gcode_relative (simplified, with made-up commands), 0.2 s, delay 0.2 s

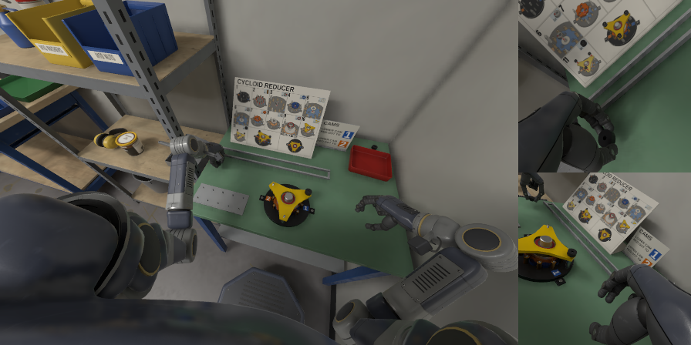R 390 -240 127, 4 26 -97, 86 48 16, 36, tips 15 21 124, 23 73 125, 6 72 125, -10 40 66, -22 39 59. L 530 335 34, 0 0 -100, -100 10 0, 16, tips 15 -30 124, 23 -60 125, 6 -62 125, -10 -40 61, -21 -40 55. Base. Head 16 54. Camera 104 21 643, 56 16 -81, 28 -96 0

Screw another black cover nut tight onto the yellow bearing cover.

T1 G91 G1 X-0.2 Y-0.3 Z0.2 A0.0 B0.0 C0.0 S36.3
T2 G91 G1 X-20.3 Y-37.6 Z13.8 A0.0 B0.0 C0.0 S1.3
T2 M100 (thumb) 0.1 -2.0 -1.0
T2 M100 (index) 0.3 1.3 -0.4
T2 M100 (middle) 0.0 1.3 -0.5
T2 M100 (ring) 0.0 -0.5 -1.3
T2 M100 (little) -0.3 -0.9 -1.4
